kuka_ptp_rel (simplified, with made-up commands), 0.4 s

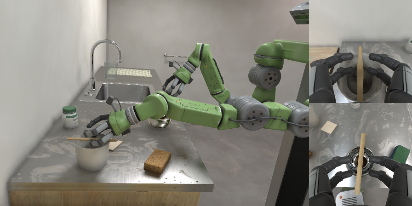R joints 8 -10 93 66 63 -151 152, 554 -266 162, 57 -8 -82, -14 -99 0, 37, tips 18 -27 131, 18 26 131, -18 26 130, -18 -27 130. L joints -12 64 17 17 11 -42 100, 915 13 104, 86 -19 -47, -22 -98 0, 32, tips 18 25 131, 18 -23 131, -18 -24 131, -18 23 131. Torso joints 599. Camera 914 738 454, -28 -91 -30, -96 26 8

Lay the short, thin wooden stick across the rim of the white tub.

R: GRIP(37.3)
L: PTP_REL {A1 -0.04, A2 0.21, A3 0.64, A4 -0.13, A5 0.16, A6 -0.84, A7 0.31}
L: GRIP(33.5)
L: SET_thumb({thumb_x 0.0, thumb_y -1.0, thumb_z 0.2})
L: SET_index({index_x 0.0, index_y 1.3, index_z -0.3})
